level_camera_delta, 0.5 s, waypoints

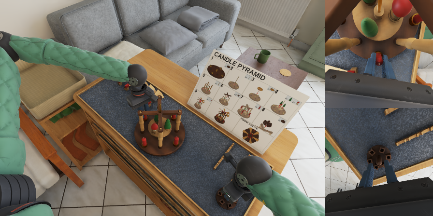R 254 731 189, 0 100 0, 82 0 58, 27. L -69 734 534, 12 98 -17, -82 0 -57, 16. Camera 1566, 1 79 61, 100 -2 0

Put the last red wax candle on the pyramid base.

R500500500500500500500 L500504500500500500514
